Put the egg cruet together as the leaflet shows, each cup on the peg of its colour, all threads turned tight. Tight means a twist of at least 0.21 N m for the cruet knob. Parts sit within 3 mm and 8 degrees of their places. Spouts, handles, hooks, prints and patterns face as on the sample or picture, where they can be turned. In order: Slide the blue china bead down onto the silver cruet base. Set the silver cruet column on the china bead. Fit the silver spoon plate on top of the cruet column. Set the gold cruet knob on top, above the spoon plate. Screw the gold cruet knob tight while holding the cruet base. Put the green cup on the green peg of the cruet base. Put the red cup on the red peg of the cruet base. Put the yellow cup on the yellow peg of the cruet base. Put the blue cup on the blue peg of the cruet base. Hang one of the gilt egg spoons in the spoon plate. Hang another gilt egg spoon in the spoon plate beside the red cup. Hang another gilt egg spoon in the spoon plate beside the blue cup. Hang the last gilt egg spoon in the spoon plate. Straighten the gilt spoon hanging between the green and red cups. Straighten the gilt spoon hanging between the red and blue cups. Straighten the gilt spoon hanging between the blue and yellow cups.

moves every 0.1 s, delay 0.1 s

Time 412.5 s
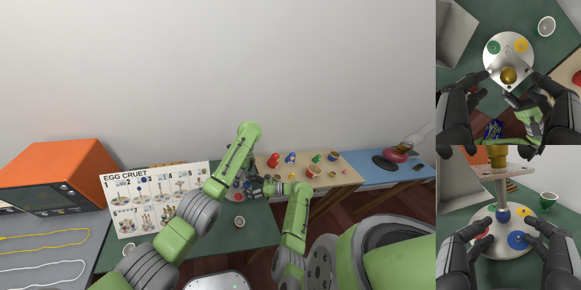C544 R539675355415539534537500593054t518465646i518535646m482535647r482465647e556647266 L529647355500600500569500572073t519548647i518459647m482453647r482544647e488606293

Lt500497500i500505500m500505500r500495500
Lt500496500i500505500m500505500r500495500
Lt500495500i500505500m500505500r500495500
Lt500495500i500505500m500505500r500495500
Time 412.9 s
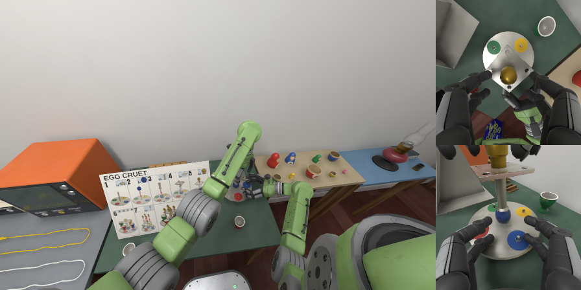C544 R539675355415539534537500593054t518465646i518535646m482535647r482465647e556647266 L529647355500600500569500572063t519543647i518464647m482459647r482539647e488606293

Lt500495500i500505500m500505500r500495500
Lt500495500i500505500m500505500r500495500
Lt500495500i500505500m500505500r500495500
Lt500495500i500505500m500505500r500495500
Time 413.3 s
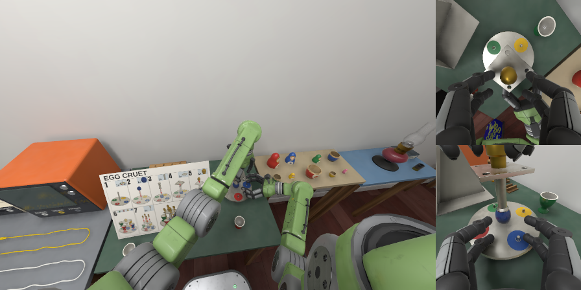C544 R539675355415539534537500593054t518465646i518535646m482535647r482465647e556647266 L529647355500600500569500572051t518537647i518470647m482464647r482533647e488606293

Lt500495500i500505500m500505500r500495500
Lt500495500i500505500m500505500r500495500
Lt500495500i500505500m500506500r500495500
Lt500495500i500505500m500506500r500495500
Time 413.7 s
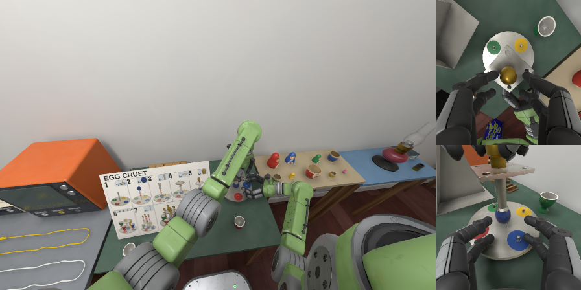C544 R539675355415539534537500593054t518465646i518535646m482535647r482465647e556647266 L529647355500600500569500572039t518531647i518476647m482470647r482527647e488606293

Lt500494500i500505500m500506500r500495500
Lt500494500i500505500m500506500r500495500
Lt500494500i500500499m500506500r500495500
Lt500494500i500500499m500506500r500495500
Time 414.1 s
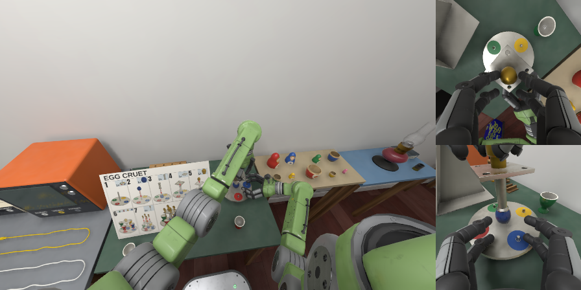C543 R539675355415539534537500593054t518465646i518535646m482535647r482465647e556647266 L529647355500600500569500572028t518523647i518479647m482477647r482522647e488606293

Lt500494500m500506500r500495500
Lt500500499m500506500r500495500
Lt500501499i500500501m500506500r500495500
Lm500506500r500494500
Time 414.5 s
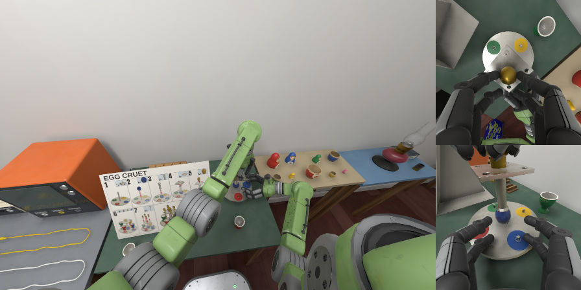C544 R539675355415539534537500593054t518465646i518535646m482535647r482465647e556647266 L529647355500600500569500572027t518521647i518478646m482484647r482516647e488606293

Lm500506500r500494500
Li500500499m500506499r500494499
Rm500502500 Li500500499m500506499r500494499
Lm500506500r500495500
